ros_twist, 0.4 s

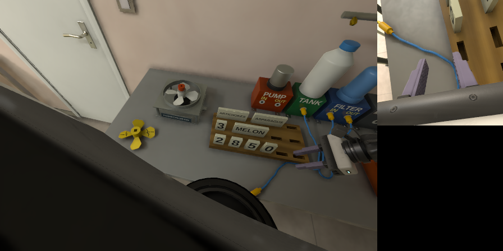R 580 -218 79, -12 57 -81, 98 21 0, 40. Base. Camera 235 32 557, 52 26 -81, 44 -90 0

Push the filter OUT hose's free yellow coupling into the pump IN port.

twist: {linear: {x: -0.141, y: 0.089, z: -0.004}, angular: {x: -0.03, y: -0.03, z: 0.68}}
gripper: {position: 0.040}
cmd_vel: {linear: {x: 0.000, y: 0.000}, angular: {z: 0.000}}
